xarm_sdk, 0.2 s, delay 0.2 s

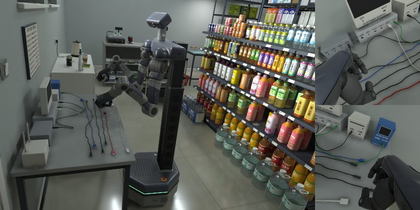R 443 -273 157, -1 35 -94, 100 0 -1, 13, tips 17 27 106, 17 67 107, 7 44 74, -10 40 66, -21 39 60. L 438 269 154, 0 -34 -94, -100 0 0, 9, tips 18 -29 106, 18 -64 108, 7 -43 74, -10 -41 66, -21 -39 59. Base. Camera 443 1670 752, -23 -90 -37, -97 21 10
right.set_servo_cartesian([443.3, -273.2, 157.0, -179.7, -20.2, 89.9])
right.set_gripper_position(113)
right.move_thumb(17.3, 27.4, 106.2)
right.move_index(17.3, 66.7, 107.5)
right.move_middle(6.6, 43.7, 73.7)
right.move_ring(-9.9, 40.3, 65.8)
right.move_little(-21.1, 39.5, 59.8)
left.set_servo_cartesian([438.1, 268.7, 154.2, -180.0, -19.7, -90.0])
left.set_gripper_position(83)
left.move_thumb(17.7, -29.5, 105.9)
left.move_index(17.6, -64.3, 107.5)
left.move_middle(6.6, -43.3, 74.0)
left.move_ring(-9.9, -40.7, 66.3)
left.move_little(-21.4, -39.2, 59.3)
base.move(0.0, 0.0, 0.0)

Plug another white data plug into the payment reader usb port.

right.set_servo_cartesian([443.0, -273.3, 156.8, -179.9, -19.9, 89.9])
right.set_gripper_position(118)
right.move_thumb(17.2, 26.8, 105.9)
right.move_index(17.0, 67.1, 107.5)
right.move_middle(6.6, 43.6, 73.2)
right.move_ring(-10.0, 40.3, 65.7)
right.move_little(-20.8, 39.5, 60.0)
left.set_servo_cartesian([438.1, 268.3, 154.3, -179.9, -19.7, -90.0])
left.set_gripper_position(86)
left.move_thumb(17.8, -28.6, 106.0)
left.move_index(17.6, -64.1, 107.5)
left.move_middle(6.5, -43.4, 74.2)
left.move_ring(-9.9, -40.9, 65.7)
left.move_little(-20.8, -38.4, 58.8)
base.move(-44.3, -25.0, -14.9)
